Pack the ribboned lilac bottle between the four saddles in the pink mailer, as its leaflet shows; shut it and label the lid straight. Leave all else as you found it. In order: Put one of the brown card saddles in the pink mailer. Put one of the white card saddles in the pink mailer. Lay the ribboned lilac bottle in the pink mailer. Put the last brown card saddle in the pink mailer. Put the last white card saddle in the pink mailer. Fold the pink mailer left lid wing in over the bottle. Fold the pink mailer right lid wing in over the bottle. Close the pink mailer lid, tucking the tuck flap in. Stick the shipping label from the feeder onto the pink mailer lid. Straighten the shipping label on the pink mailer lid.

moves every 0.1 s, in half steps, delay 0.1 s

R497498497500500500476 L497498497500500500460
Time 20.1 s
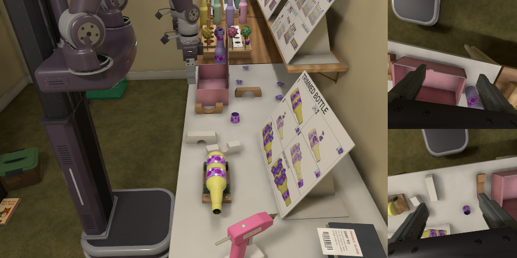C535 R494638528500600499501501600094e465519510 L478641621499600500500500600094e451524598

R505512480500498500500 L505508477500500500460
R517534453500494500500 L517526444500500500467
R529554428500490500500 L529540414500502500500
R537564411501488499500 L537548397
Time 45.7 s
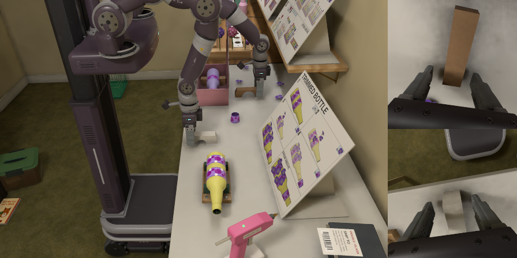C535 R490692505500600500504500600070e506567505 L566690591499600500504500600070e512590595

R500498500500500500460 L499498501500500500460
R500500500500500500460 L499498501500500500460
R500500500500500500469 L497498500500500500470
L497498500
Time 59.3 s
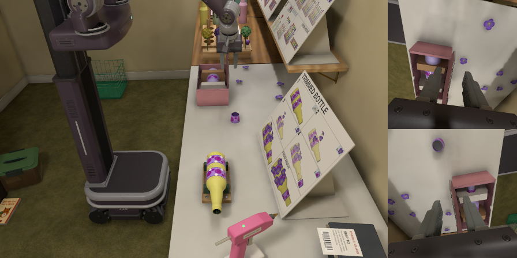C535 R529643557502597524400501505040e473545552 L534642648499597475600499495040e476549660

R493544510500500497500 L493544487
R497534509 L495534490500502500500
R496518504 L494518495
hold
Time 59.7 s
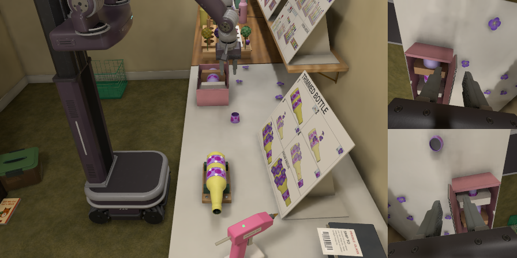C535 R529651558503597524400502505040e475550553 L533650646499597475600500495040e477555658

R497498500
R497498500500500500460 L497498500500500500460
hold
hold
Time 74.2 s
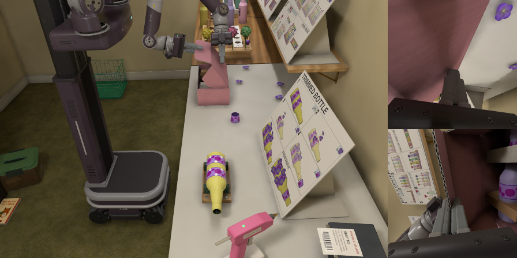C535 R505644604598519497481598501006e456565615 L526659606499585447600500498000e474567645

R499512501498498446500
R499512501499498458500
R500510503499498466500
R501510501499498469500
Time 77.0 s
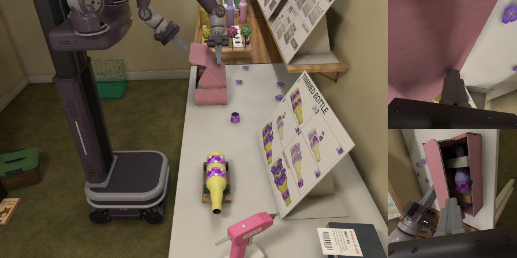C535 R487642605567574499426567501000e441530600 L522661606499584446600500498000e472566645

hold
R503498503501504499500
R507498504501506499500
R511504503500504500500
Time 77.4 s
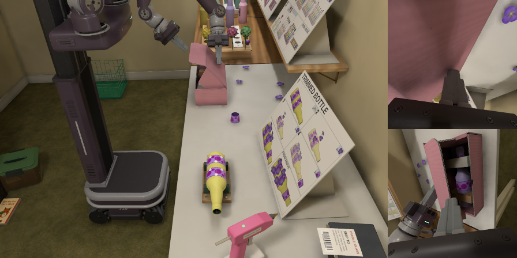C535 R487642605567574498426567503000e441530601 L522661606499584447600500498000e472566645

R513510501
R510514498
R504516498500500497500
R500518500500500494500
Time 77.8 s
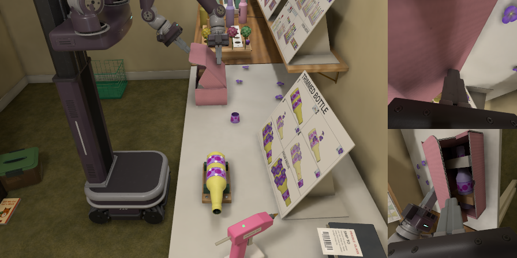C535 R490644605567574497426567503000e443532601 L523661606499584447600500498000e472566645

R496522499500500492500
R497528500501500487500
R500536500500500486500
R507540498500500486500
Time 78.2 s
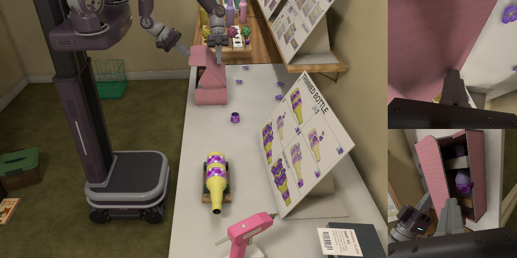C535 R490650605572569497431572503000e444539605 L522661606499585447600500498000e472566645

R514540500500500486500
R520538499500500489500
R525536499498500493500
R530530498
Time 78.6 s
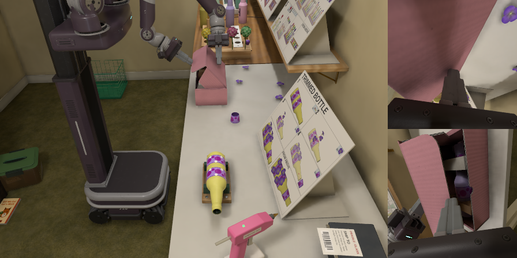C535 R493659605578562497438578503000e446552608 L523660606499585447600500498000e472566645

R530522498500500500540
R520510499500500500540
R508502500500500500540
R501498499500500500527
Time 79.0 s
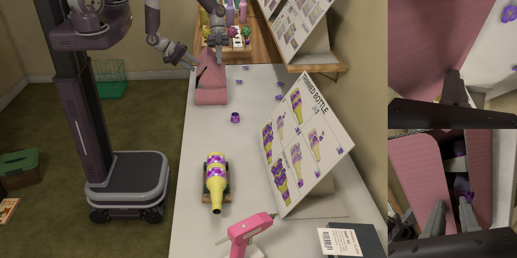C535 R497663605579562496438579502039e450558607 L523660606500584446600499499000e472566645

hold
hold
R500502500500500497500
R492522500500500489500
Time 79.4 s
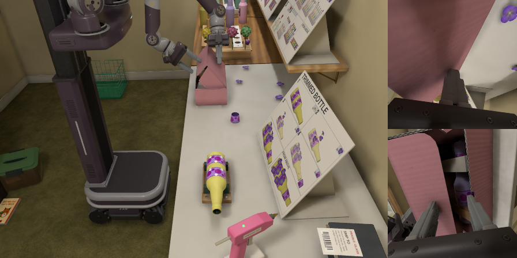C535 R497663605579562497438579502054e450558607 L523660606500584446600499499000e472566645

R486540500499500477500
R492532500499500469500
R503516500499500466500
R507506498498500468500
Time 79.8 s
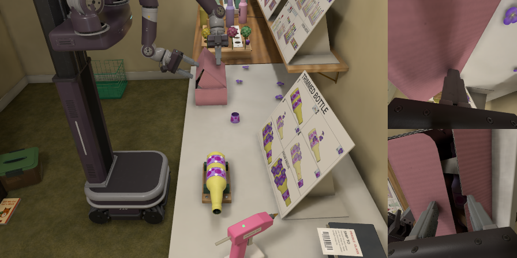C535 R496669605587549496451587502054e447572611 L522661606499585447600500498000e472567645

R504504498498500473500
R501502499500500483500
hold
hold
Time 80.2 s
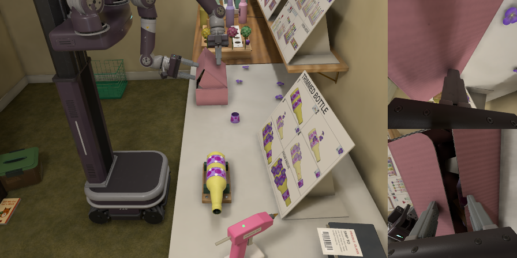C535 R497670605595530496470595502054e444583612 L522661606499585447600500498000e472567645

R501512499499500499500 L497498500500504500500
R506522500500500494500 L496498499500506500500
R504520498498500493500 L496500499500506500500
R501514499500500494496 L494500500
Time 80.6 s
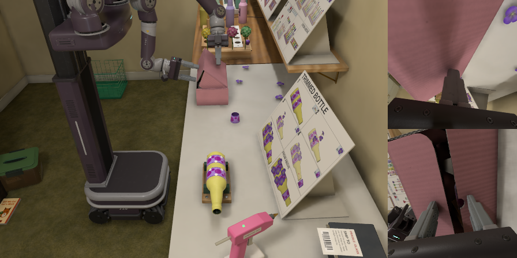C535 R498672605596527495473596502054e444587612 L522661606497585447600500496000e472567645

R499512499500500497500 L492502500
R496510499500500500490 L492502500
R496510499500500500500 L490504499
R497508500500500500491 L493504499
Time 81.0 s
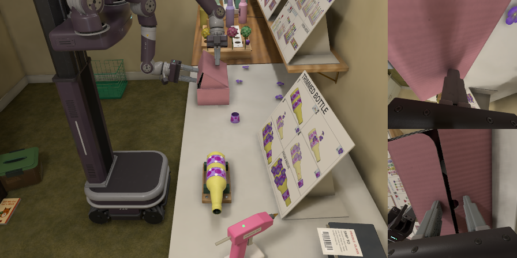C535 R498675605597524495476597501041e443592612 L520662607497585447600500495000e472567645

R499506499 L493504499
R499504499500500500500 L493502499
hold
hold
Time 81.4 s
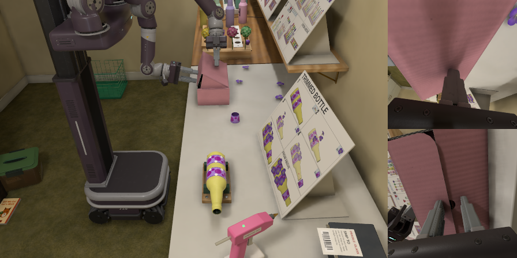C535 R497676605597524495476597501032e443594612 L520663606497585447600500495000e472567645

hold
R499498499 L507502498
R497498500500500500504 L521504498
R499496499 L527508498
R500492500500500500508 L524510498
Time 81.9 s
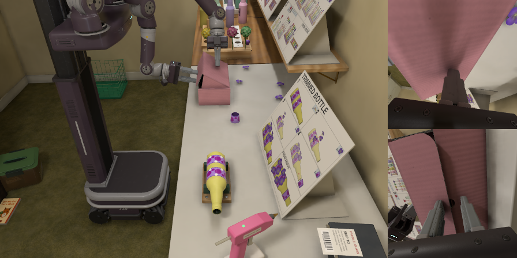C535 R497676605597524495476597501032e443594612 L521663606497585447600500495000e473569645

R500492500 L517510497
R501494499500502500504 L507510498
R501496499500502503500 L501508499
R501498499500500506500 L499508499
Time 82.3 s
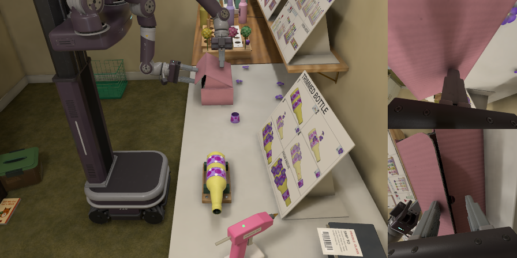C535 R497675605597524495476597501048e443592612 L526665606496585447600501495000e475573645

R501500499502500507500
R504500498500500508500
R506500497500500508500
R507500498500500506495
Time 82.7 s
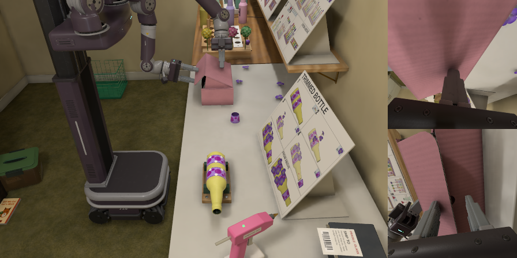C535 R497675605596528495472596501048e444590612 L526665606496585447600501495000e475573645

R510502498500500497500
R511502500500500492500
L496502499
hold
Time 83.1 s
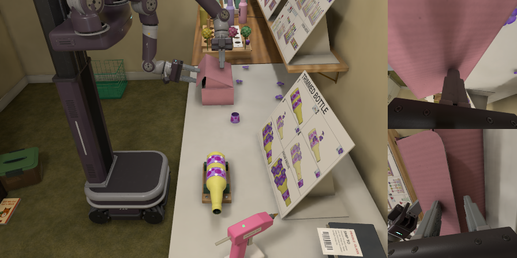C535 R499675605596528495472596501043e445591611 L526665606497585447600501495000e475573645

R501498499
hold
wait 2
R500494500500502497500 L499498499
R500490500501502496488 L499494499
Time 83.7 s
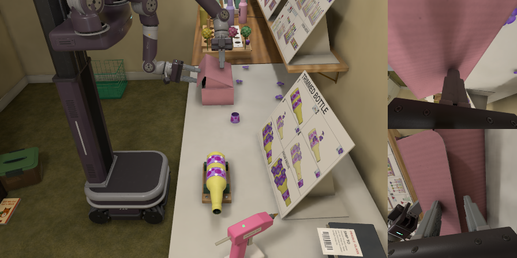C535 R500675605596527495473596501043e445591611 L526665606497585447600500495000e475573645

R499488499500500497500 L501490499
R499488499499500499493 L506488497
R499486499 L507490498
R501484499500500500496 L504492498
